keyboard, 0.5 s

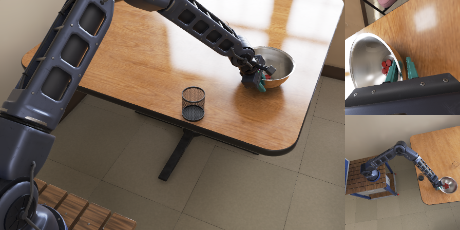R 310 833 997, 51 83 21, -34 42 -84, 22. Camera 1633, -2 70 71, 100 3 0

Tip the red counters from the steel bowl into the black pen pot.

> d1 f2 x22
